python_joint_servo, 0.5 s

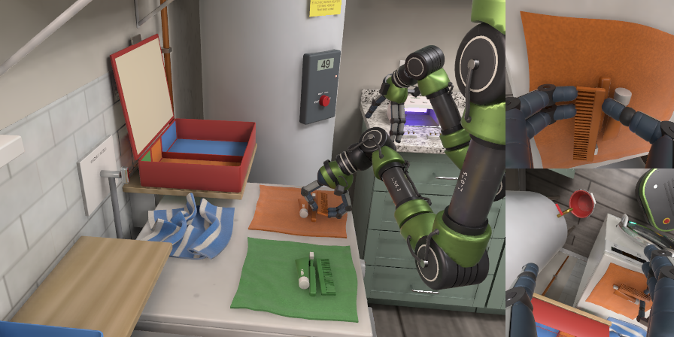R joints -7 7 141 -23 -100 -157, 483 -215 193, 21 1 -98, -87 47 -18, 126, tips 0 -75 146, 12 74 147, -12 74 147. L joints -35 -1 115 -50 -89 -120, 474 85 22, 19 14 -97, 79 57 24, 26, tips 0 22 129, 12 -21 130, -12 -21 130. Torso joints 605. Base. Camera -85 963 628, 62 -67 -42, -73 -68 1
right.servo_j([-0.124, 0.116, 2.465, -0.393, -1.749, -2.734])
right.gripper.move(0.126)
right.move_thumb(0.000, -0.075, 0.146)
right.move_index(0.012, 0.074, 0.147)
right.move_middle(-0.012, 0.074, 0.147)
left.servo_j([-0.613, -0.022, 2.000, -0.868, -1.559, -2.092])
left.gripper.move(0.026)
left.move_thumb(0.000, 0.022, 0.129)
left.move_index(0.012, -0.021, 0.130)
left.move_middle(-0.012, -0.021, 0.130)
torso.move(0.605)
base.move(0.000, 0.000, 0.000)

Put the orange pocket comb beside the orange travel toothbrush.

left.servo_j([-0.610, -0.025, 1.990, -0.857, -1.553, -2.084])
left.gripper.move(0.011)
left.move_thumb(0.000, 0.018, 0.127)
left.move_index(0.012, -0.018, 0.129)
left.move_middle(-0.012, -0.018, 0.129)
